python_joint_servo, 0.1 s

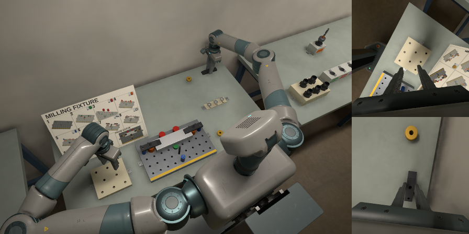R joints 89 38 -108 48 -78 75 -74, 761 -457 14, 0 0 -100, 99 -12 0, 28. L joints 85 72 -74 137 97 -98 10, 406 349 158, 0 0 -100, 82 58 0, 48. Torso joints 705. Base. Camera -58 341 1136, 45 -31 -83, -51 -86 4
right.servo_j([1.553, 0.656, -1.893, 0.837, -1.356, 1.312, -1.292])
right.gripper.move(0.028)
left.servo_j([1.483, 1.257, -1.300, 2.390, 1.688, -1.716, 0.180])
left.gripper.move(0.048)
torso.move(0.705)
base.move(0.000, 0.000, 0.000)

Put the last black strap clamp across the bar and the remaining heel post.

right.servo_j([1.595, 0.673, -1.893, 0.876, -1.358, 1.347, -1.266])
right.gripper.move(0.017)
left.servo_j([1.483, 1.258, -1.300, 2.391, 1.689, -1.716, 0.180])
